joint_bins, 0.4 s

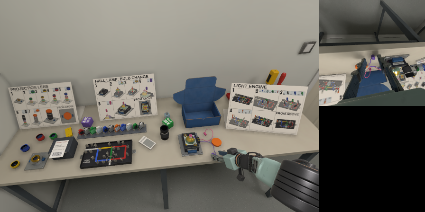R joints -78 59 -45 129 -17 -36 -119, 488 267 35, 63 22 -74, -32 95 1, 41. Torso joints 441. Base. Camera 7 593 896, 73 -3 -68, -9 -99 -5

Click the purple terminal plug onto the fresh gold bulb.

133 136 131 119 129 128 130 76 128 128 128 128
